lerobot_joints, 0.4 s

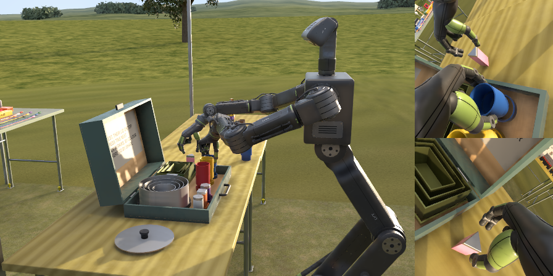R joints 63 40 -64 63 74 -50 -9, 646 -283 100, 0 0 -100, 91 42 1, 53, tips 15 12 124, 24 81 125, 7 81 125, -10 40 66, -21 39 60. L joints 64 0 -78 73 43 -60 30, 514 -156 99, 2 1 -100, -72 70 -1, 54, tips 15 -14 124, 24 -83 126, 6 -84 125, -10 -43 56, -22 -42 51. Torso joints 447. Base. Camera 114 1672 668, 21 -95 -24, -98 -22 -2
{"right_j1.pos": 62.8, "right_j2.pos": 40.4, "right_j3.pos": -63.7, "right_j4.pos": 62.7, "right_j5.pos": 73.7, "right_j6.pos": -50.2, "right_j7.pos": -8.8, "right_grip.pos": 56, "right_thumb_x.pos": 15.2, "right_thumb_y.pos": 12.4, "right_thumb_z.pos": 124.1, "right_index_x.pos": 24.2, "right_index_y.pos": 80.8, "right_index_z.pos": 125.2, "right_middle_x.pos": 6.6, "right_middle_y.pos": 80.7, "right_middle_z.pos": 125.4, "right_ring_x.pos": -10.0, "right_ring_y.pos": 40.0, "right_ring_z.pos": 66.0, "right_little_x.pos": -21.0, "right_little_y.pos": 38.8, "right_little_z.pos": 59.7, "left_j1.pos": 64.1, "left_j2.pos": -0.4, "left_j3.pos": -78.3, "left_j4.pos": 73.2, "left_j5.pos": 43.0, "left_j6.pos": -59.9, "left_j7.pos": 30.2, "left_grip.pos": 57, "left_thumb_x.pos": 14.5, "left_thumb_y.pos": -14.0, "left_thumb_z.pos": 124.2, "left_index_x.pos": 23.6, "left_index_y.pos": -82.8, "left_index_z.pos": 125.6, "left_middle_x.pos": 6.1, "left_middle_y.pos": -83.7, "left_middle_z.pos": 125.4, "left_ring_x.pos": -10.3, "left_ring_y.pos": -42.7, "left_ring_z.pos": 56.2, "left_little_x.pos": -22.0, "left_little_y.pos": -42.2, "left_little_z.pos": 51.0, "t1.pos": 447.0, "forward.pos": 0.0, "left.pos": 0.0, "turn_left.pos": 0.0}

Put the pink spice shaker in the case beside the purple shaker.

{"right_j1.pos": 60.4, "right_j2.pos": 38.6, "right_j3.pos": -63.5, "right_j4.pos": 59.4, "right_j5.pos": 73.7, "right_j6.pos": -47.3, "right_j7.pos": -11.1, "right_grip.pos": 34, "right_thumb_x.pos": 15.2, "right_thumb_y.pos": 25.4, "right_thumb_z.pos": 124.1, "right_index_x.pos": 24.2, "right_index_y.pos": 68.8, "right_index_z.pos": 125.2, "right_middle_x.pos": 6.6, "right_middle_y.pos": 68.7, "right_middle_z.pos": 125.4, "right_ring_x.pos": -10.2, "right_ring_y.pos": 40.3, "right_ring_z.pos": 65.4, "right_little_x.pos": -20.7, "right_little_y.pos": 38.9, "right_little_z.pos": 59.7, "left_j1.pos": 62.0, "left_j2.pos": -0.2, "left_j3.pos": -78.5, "left_j4.pos": 70.9, "left_j5.pos": 43.5, "left_j6.pos": -56.8, "left_j7.pos": 28.3, "left_grip.pos": 41, "left_thumb_x.pos": 15.2, "left_thumb_y.pos": -29.9, "left_thumb_z.pos": 122.2, "left_index_x.pos": 23.2, "left_index_y.pos": -76.4, "left_index_z.pos": 125.4, "left_middle_x.pos": 6.2, "left_middle_y.pos": -75.3, "left_middle_z.pos": 124.0, "left_ring_x.pos": -10.6, "left_ring_y.pos": -42.2, "left_ring_z.pos": 56.0, "left_little_x.pos": -21.4, "left_little_y.pos": -41.7, "left_little_z.pos": 51.2, "t1.pos": 447.0, "forward.pos": 0.1, "left.pos": -0.2, "turn_left.pos": 0.0}
